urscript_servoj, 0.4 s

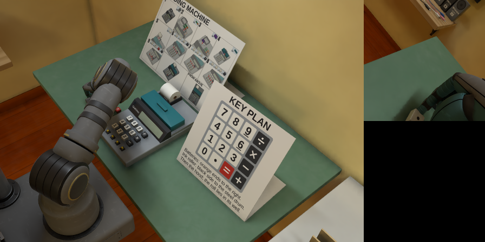R joints -22 67 36 83 -3 16 -60, 346 447 21, 0 0 -100, -9 100 0, 6, tips 13 25 104, 13 51 105, 6 37 57. Torso joints 586. Base. Camera -51 -571 1101, 41 52 -75, 79 -61 1
servoj([-0.3837, 1.1650, 0.6369, 1.4448, -0.0500, 0.2837, -1.0498])
rq_move(236)
set_thumb([0.013, 0.025, 0.104])
set_index([0.013, 0.051, 0.105])
set_middle([0.006, 0.037, 0.057])
set_torso([0.586])
set_base([0.000, 0.000, 0.0000])

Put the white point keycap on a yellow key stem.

servoj([-0.0790, 0.9004, 0.7609, 1.8722, -0.0280, 0.1986, -1.0764])
rq_move(255)
set_thumb([0.014, 0.036, 0.101])
set_index([0.014, 0.042, 0.102])
set_middle([0.006, 0.037, 0.055])
